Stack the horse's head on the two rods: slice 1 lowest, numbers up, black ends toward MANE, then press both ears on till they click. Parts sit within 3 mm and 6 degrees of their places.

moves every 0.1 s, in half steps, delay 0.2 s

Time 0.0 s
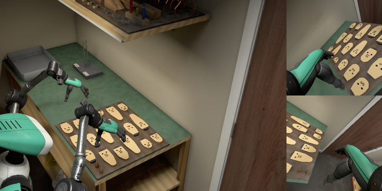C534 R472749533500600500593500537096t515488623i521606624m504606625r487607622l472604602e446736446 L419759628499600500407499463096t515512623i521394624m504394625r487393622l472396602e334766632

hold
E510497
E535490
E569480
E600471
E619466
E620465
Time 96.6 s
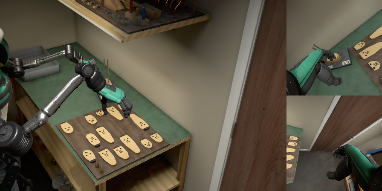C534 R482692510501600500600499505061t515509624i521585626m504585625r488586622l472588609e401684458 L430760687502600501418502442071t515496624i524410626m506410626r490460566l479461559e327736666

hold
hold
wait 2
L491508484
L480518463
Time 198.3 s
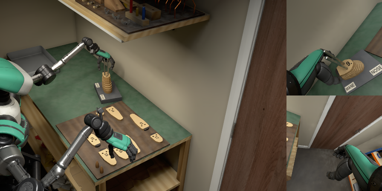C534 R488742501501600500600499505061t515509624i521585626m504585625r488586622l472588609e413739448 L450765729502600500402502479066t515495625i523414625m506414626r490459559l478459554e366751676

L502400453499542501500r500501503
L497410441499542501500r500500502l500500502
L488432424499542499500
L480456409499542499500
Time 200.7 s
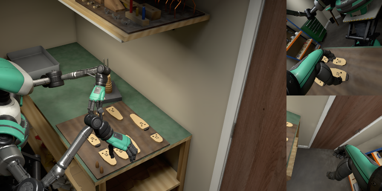C534 R488742501501600500600499505061t515509624i521585626m504585625r488586622l472588609e413739448 L444773617494600500530502595068t515495625i523412625m506411626r490460566l478461560e382752665

L508566415501556501500e556492432
L506564422501554501500e552492428
L504554439500544500500e540500439
L504542457500534500500e526498454
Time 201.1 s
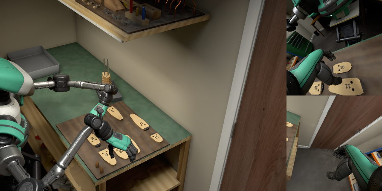C534 R488742501501600500600499505061t515509624i521585626m504585625r488586622l472588609e412739448 L446787599494600503566502575068t515495625i523412625m506411626r490460566l478461560e394750653

L502530477500522500500e516494471
L499520489500514500500e509494484
L500510497e503496494
hold
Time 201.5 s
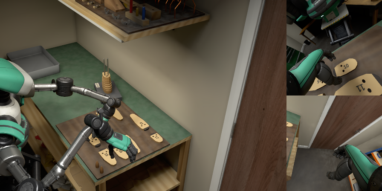C534 R488742501501600500600499505061t515509624i521585626m504585625r488586622l472588609e413739448 L446795591494600505581502559068t515495625i523412625m506411626r490460566l478461560e401750643

L500498500
hold
hold
hold
L500514500t500496500i500505500m500505500
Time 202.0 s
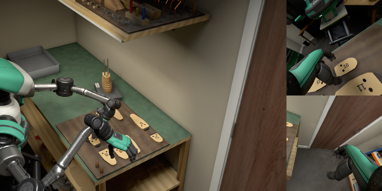C534 R488742501501600500600499505061t515509624i521585626m504585625r488586622l472588609e413739448 L446796591494600505582502558068t515495625i523412625m506411626r490460566l478461560e401749642

L501528501500500497500
L501534501t500496500i500505500m500505500
L500530500t500496500i500505500m500505500
L499522499t500496500i500505500m500505500
L500514500t500496500i501505500m500506500
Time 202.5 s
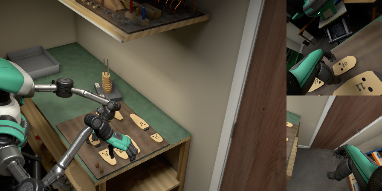C534 R488742501501600500600499505061t515509624i521585626m504585625r488586622l472588609e413739448 L447801591495600505582501558060t515491625i523417625m506416626r490460566l478461560e401751642

L500508500t500496500i501505500m500506500
Lt500496500i500505500m500506500
Lt500496500i500505500m500506500
Lt500501500i499500500m500506500
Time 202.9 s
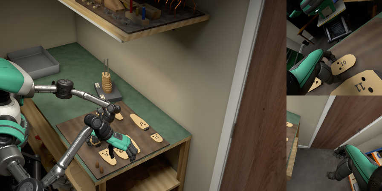C534 R488742501501600500600499505061t515509624i521585626m504585625r488586622l472588609e413739448 L447804591495600505582501558049t515487625i524423625m506423626r490460566l478461560e401753641

Lt500496500i500502500m500502499
Lt501489499i499505499m500504498r500500498l501500498
Lt501481497i499508498m500506497r500500497
L500496500t501481497i499509498m500508497l501500497
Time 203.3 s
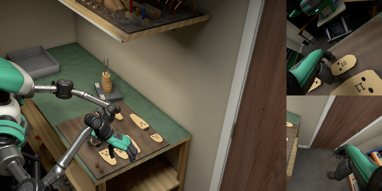C534 R488742501501600500600499505061t515509624i521585626m504585625r488586622l472588609e413739448 L447804591495600505582501558046t515488625i524425626m506428626r490460566l478461560e401753641

L500478500t501481497i499510499m500509498r500500497
L500458500r500500497l501500497
L499448501i499510498
L499452501m500509497r500500497l500500498
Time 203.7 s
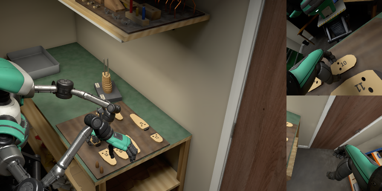C534 R488742501501600500600499505061t515509624i521585626m504585625r488586622l472588609e413739448 L447803591495600504582501558043t515485624i524426625m506428625r490460563l479461557e401752641

L499470499l500500498
Lr499500497l500500498
L500498500
Lr500499498l500499498
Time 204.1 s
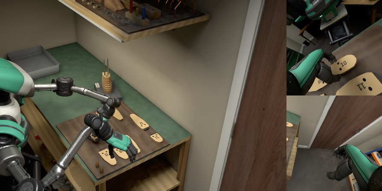C534 R488742501501600500600499505061t515509624i521585626m504585625r488586622l472588609e413739448 L447794591495600504582501558043t515485624i524426625m506428625r491460560l479461554e401749642

hold
hold
L498486514500488500500t502481497r499499499l500499499e492490520
L497472533500474500500e482486540
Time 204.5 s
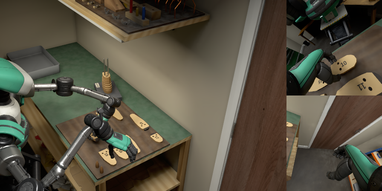C534 R488742501501600500600499505061t515509624i521585626m504585625r488586622l472588609e413739448 L447794591495600504582501558043t515485625i524426625m506428625r490459557l479460552e401749642

L496462561499460501500e465488565
L492460582499450501500r500498499l500499500e450490579
L490456597500442500500e437490586
L490456600500440500500e430486582
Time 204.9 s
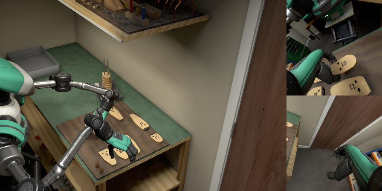C534 R488742501501600500600499505061t515509624i521585626m504585625r488586622l472588609e412739448 L446788600494600503568502574043t515485625i524426625m506428625r490458556l478459551e397747650

L489458601500440503500
L490456600500440503500
L490458600500440500500
L489460601500440500500
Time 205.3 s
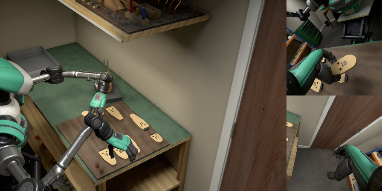C534 R488742501501600500600499505061t515509624i521585626m504585625r488586622l472588609e412739448 L444779621492600501531502595043t515485625i524426625m506428625r490457556l478458551e383745666

L489458601499440501500e425478543
L490458600499440501500
L490458600500440500500
L490458600501440501500
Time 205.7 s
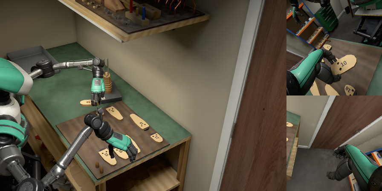C534 R488742501501600500600499505061t515509624i521585626m504585625r488586622l472588609e412739448 L441771641492600497487502599043t515485625i524426625m506428625r490457556l478458551e367741677

L489456601501440501500
L490458600500440500500
L490458600500440500500
L489458601500440500500
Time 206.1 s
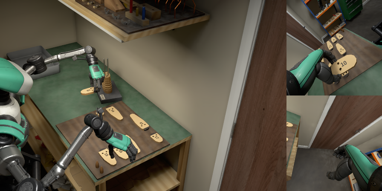C534 R488742501501600500600499505061t515509624i521585626m504585625r488586622l472588609e412739448 L439762662494600494446501584043t515485625i524426625m506428625r490457556l478458551e354738682

L489458601500440500500
L489458601500440500500
L490458600500440500500
L490458600500438500500e479480502
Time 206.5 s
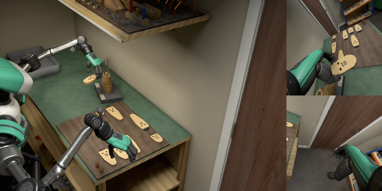C534 R488742501501600500600499505061t515509624i521585626m504585625r488586622l472588609e412739448 L437754683497600491415502553043t515485625i524426625m506428625r490457556l478458551e345735684

L489458598501438501500e484482499
L489458598501440499500
L490462597500442500500
L491466590500446500500
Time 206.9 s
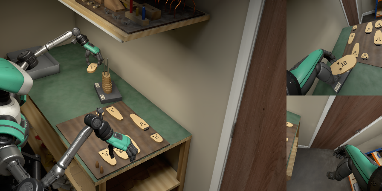C534 R488742501501600500600499505061t515509624i521585626m504585625r488586622l472588609e412739448 L434745704500600490401501511043t515485625i524426625m506428625r490457556l478458551e341732684

L493476572501456501500
L497486554503468500500
L499496534503480500500
L499502518501488501500
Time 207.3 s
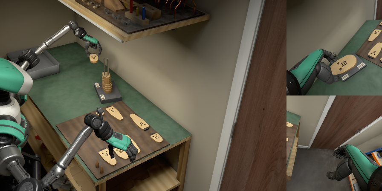C534 R488742501501600500600499505061t515509624i521585626m504585625r488586622l472588609e412739448 L432739722504599491403501475043t515485625i524426625m506428625r490457556l478458551e343730684

L499502507501494501500
L500500503
hold
L500500500500500500500
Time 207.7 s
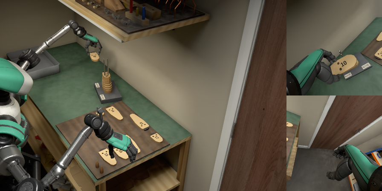C534 R488742501501600500600499505061t515509624i521585626m504585625r488586622l472588609e412739448 L432739725504600492405501468043t515485625i524426625m506428625r490457556l478458551e344729683

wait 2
L517500499
L537502498
L555502499
L562502500
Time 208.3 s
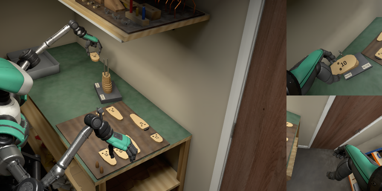C534 R488742501501600500600499505061t515509624i521585626m504585625r488586622l472588609e413739448 L433739726504600492405501468043t515485625i524426625m506428625r490457556l478458551e345729683

L561502502
L555504502
L537508501501498499500
L520512499
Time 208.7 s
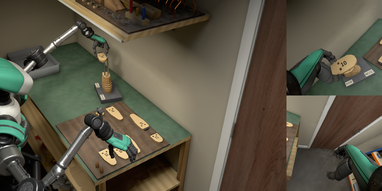C534 R488742501501600500600499505061t515509624i521585626m504585625r488586622l472588609e412739448 L445740726504600491405501468043t515485625i524426625m506428625r490457556l478458551e358727680

L504516501
L501514501m500508498
L499510501
hold
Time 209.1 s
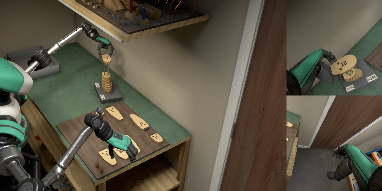C534 R488742501501600500600499505061t515509624i521585626m504585625r488586622l472588609e413739448 L451742726505600492406502467043t515485625i524426625m506428625r490457556l478458551e362727679

hold
hold
hold
hold
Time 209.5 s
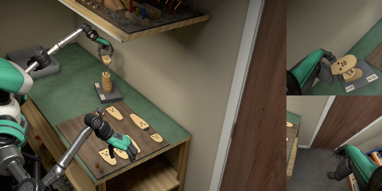C534 R488742501501600500600499505061t515509624i521585626m504585625r488586622l472588609e412739448 L451744726505600492406502467043t515485625i524426625m506428625r490457556l478458551e362727679

L500502500
L500522500
L500546500
L500574500
L500592500
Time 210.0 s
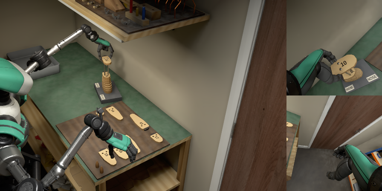C534 R488742501501600500600499505061t515509624i521585626m504585625r488586622l472588609e412739448 L451747726505600492406502467043t515485625i524426625m506428625r490457556l478458551e361728679

L500592500
L500580500499502499500
L500560500
L500544500
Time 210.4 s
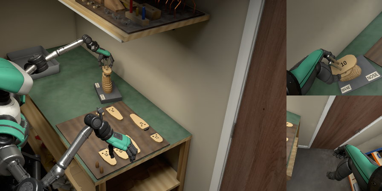C534 R488742501501600500600499505061t515509624i521585626m504585625r488586622l472588609e412739448 L451765726505600492406502467043t515485625i524426625m506428625r490457556l478458551e356736681

L500522500
hold
hold
hold
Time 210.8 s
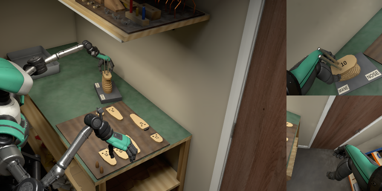C534 R488742501501600500600499505061t515509624i521585626m504585625r488586622l472588609e412739448 L451772726505600492405502468043t515485625i524426625m506428625r490457556l478458551e354739682

hold
Le504514498
Le508524497
Le510526495
Le511524494
